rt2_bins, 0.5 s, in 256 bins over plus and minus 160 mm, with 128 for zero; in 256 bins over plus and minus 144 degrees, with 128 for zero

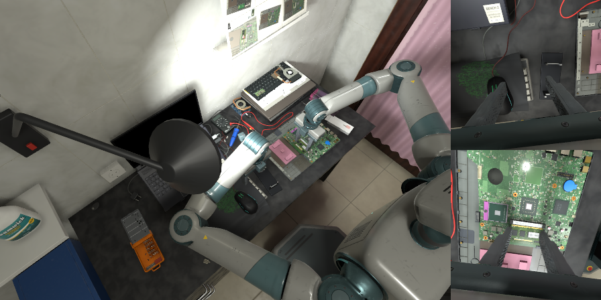R 509 -239 35, -1 0 -100, -100 3 1, 56. L 524 76 119, 0 0 -100, 0 -100 0, 80. Base. Camera 243 392 1131, 39 -27 -88, -64 -76 -5

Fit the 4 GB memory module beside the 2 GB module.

0 128 128 130 128 128 128 228 128 128 128 128 128 128 96 128 128 128
